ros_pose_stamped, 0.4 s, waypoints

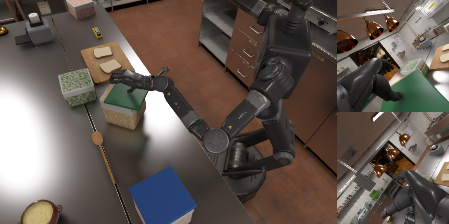R 376 106 620, 17 99 0, 99 -17 3, 96, tips 15 -12 123, 21 106 124, 4 106 125, -13 107 122, -28 104 102. L 627 305 221, 65 -2 -76, -76 3 -65, 73, tips 15 -4 125, 21 -92 125, 4 -92 126, -12 -93 122, -28 -94 107. Camera 191 996 956, 20 -62 -76, -95 -31 1
right_pose: {position: {x: 0.3765, y: 0.1059, z: 0.6197}, orientation: {x: -0.534, y: -0.464, z: -0.546, w: 0.449}}
right_gripper: {position: 0.0960}
right_thumb: {thumb_x: 0.0149, thumb_y: -0.0120, thumb_z: 0.1231}
right_index: {index_x: 0.0211, index_y: 0.1056, index_z: 0.1242}
right_middle: {middle_x: 0.0039, middle_y: 0.1063, middle_z: 0.1253}
right_ring: {ring_x: -0.0125, ring_y: 0.1067, ring_z: 0.1216}
right_little: {little_x: -0.0281, little_y: 0.1043, little_z: 0.1022}
left_pose: {position: {x: 0.6274, y: 0.3049, z: 0.2214}, orientation: {x: -0.651, y: 0.676, z: -0.246, w: 0.241}}
left_gripper: {position: 0.0728}
left_thumb: {thumb_x: 0.0147, thumb_y: -0.0042, thumb_z: 0.1246}
left_index: {index_x: 0.0211, index_y: -0.0921, index_z: 0.1252}
left_middle: {middle_x: 0.0042, middle_y: -0.0920, middle_z: 0.1255}
left_ring: {ring_x: -0.0124, ring_y: -0.0930, ring_z: 0.1219}
left_little: {little_x: -0.0278, little_y: -0.0945, little_z: 0.1073}

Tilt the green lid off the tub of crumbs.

right_pose: {position: {x: 0.3771, y: 0.1060, z: 0.6196}, orientation: {x: -0.534, y: -0.464, z: -0.546, w: 0.449}}
left_pose: {position: {x: 0.6224, y: 0.3050, z: 0.2190}, orientation: {x: -0.652, y: 0.677, z: -0.244, w: 0.239}}
left_gripper: {position: 0.0805}
left_thumb: {thumb_x: 0.0146, thumb_y: 0.0018, thumb_z: 0.1240}
left_index: {index_x: 0.0210, index_y: -0.0901, index_z: 0.1256}
left_middle: {middle_x: 0.0042, middle_y: -0.0906, middle_z: 0.1255}
left_ring: {ring_x: -0.0125, ring_y: -0.0924, ring_z: 0.1217}
left_little: {little_x: -0.0278, little_y: -0.0934, little_z: 0.1078}
